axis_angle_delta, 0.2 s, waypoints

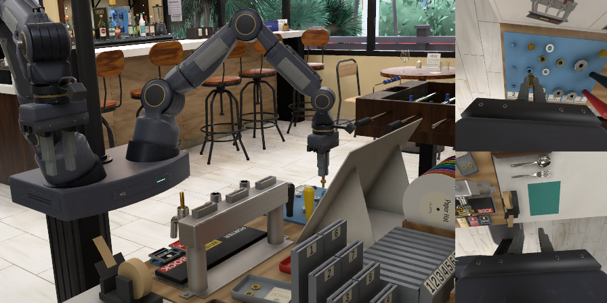R 431 -411 312, 0 0 -100, 0 -100 0, 30. L 479 451 84, 0 0 -100, 0 -100 0, 8. Base. Camera 1292 -952 579, -63 74 -25, 77 64 -4

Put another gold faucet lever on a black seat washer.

right position: 0.0 -0.1 -0.1; rotation: 0.84 -0.35 -0.41 0.3
left position: -1.0 -3.1 3.8; rotation: 0.58 0.32 0.75 0.3; gripper: 0.0
base: 0.1 -0.1 0.0
